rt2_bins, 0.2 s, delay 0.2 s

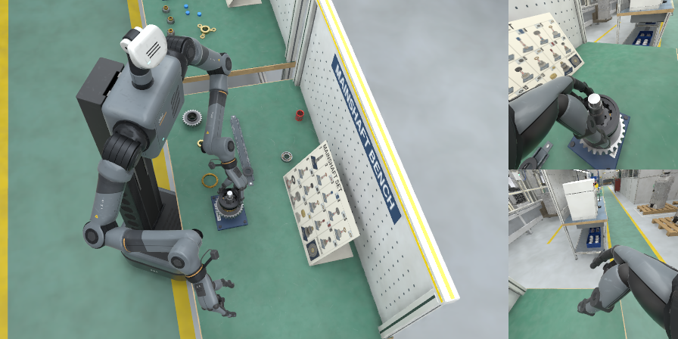R 515 -501 404, 62 25 -74, 29 -95 -8, 48, tips 17 2 124, 28 90 125, 6 44 75, -13 40 66. L 369 -40 126, -14 -43 -89, -98 20 6, 56, tips 16 4 124, 28 -92 126, 6 -45 64, -14 -43 56. Base. Camera 612 -867 1922, -9 48 -87, 95 30 6

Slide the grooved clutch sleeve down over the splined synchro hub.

0 128 128 128 128 128 128 127 128 128 128 128 128 128 128 128 128 128 128 128 127 128 120 128 128 128 146 128 128 128 128 128 128 128 128 128 128 128 128 128 128 128
